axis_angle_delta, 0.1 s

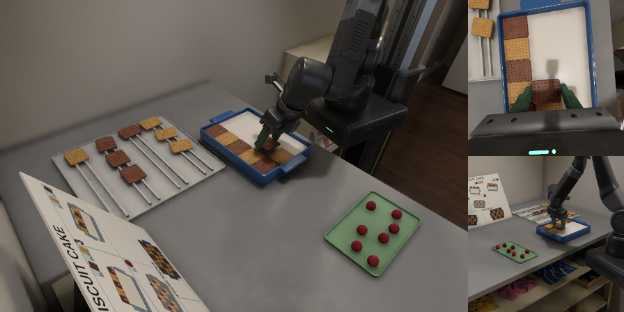R 450 88 913, 14 -32 -94, -97 -22 -7, 59. Base. Camera 885 628 1419, -40 -66 -64, -87 49 4

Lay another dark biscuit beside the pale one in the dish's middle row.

position: 0.0 0.1 -1.0; rotation: 0.20 0.04 0.98 0.2; gripper: 5.6
base: 0.0 0.0 0.0
